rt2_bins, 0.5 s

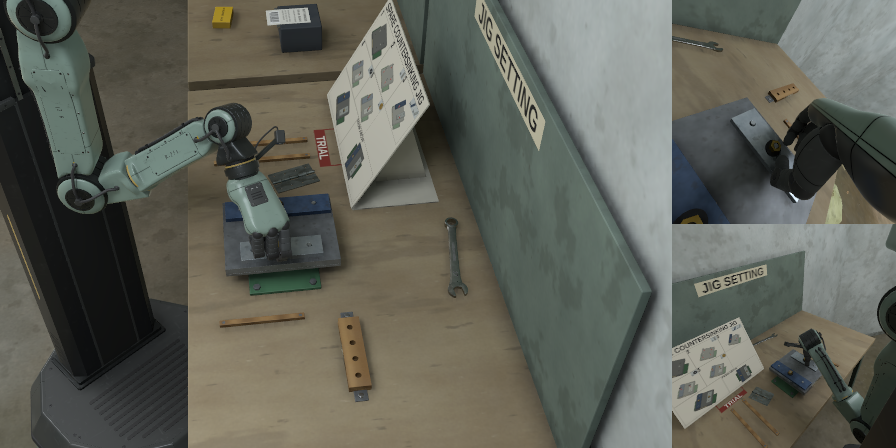R 415 157 63, 0 0 -100, 95 -31 1, 10, tips 22 36 129, 23 77 131, 8 53 89, -14 48 79. Base. Camera 1287 -552 1223, -50 51 -70, 71 70 0

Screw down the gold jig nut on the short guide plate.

0 141 140 128 130 130 128 233 128 128 128 128 128 128 128 128 128 128 128 128 128 128 128
